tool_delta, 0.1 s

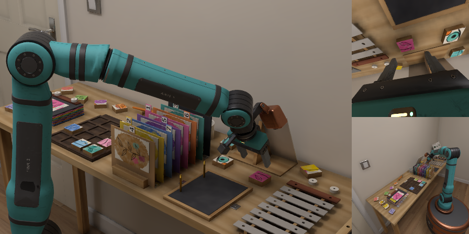R 239 731 1354, 33 87 36, -73 -1 68, 74. Camera 817, 0 40 92, 100 0 0

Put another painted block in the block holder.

R516487535501499500500
